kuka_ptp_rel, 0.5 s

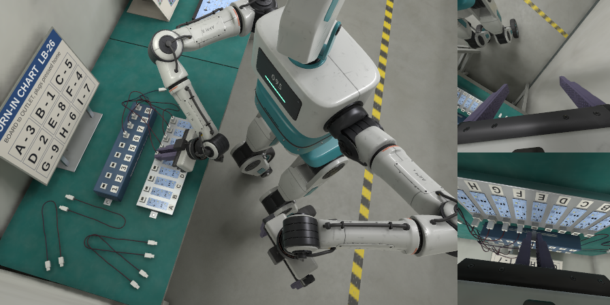R joints 96 2 -120 101 63 -100 147, 484 -114 67, 53 -54 -66, 71 70 -1, 12. L joints -11 117 24 112 119 -90 31, 363 376 259, 0 0 -100, 0 100 0, 128. Torso joints 341. Base. Camera 561 436 1183, -23 -36 -91, -87 50 2

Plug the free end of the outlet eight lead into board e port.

R: PTP_REL {A1 -1.81, A2 -0.41, A3 -1.08, A4 -1.12, A5 -1.39, A6 0.74, A7 0.54}
R: GRIP(0.0)
L: PTP_REL {A1 -0.22, A2 0.16, A3 0.07, A4 -0.12, A5 0.06, A6 0.11, A7 -0.05}
